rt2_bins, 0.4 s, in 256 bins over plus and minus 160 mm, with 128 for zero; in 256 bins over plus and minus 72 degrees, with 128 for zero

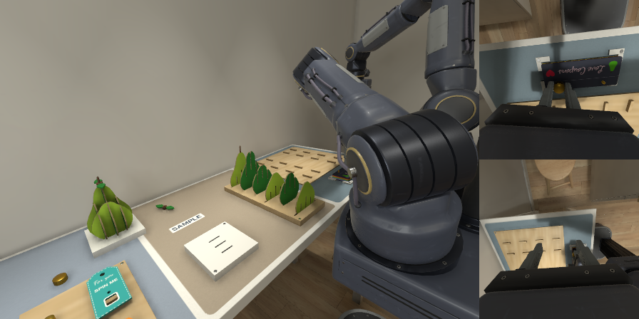R 380 -433 206, 0 0 -100, -100 0 0, 67. L 317 -288 29, 0 0 -100, 18 98 0, 22. Base. Camera -4 543 343, 72 -61 -32, -66 -74 -8

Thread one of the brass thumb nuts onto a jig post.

0 128 128 128 128 128 128 100 129 129 128 128 128 64 179 128 128 128
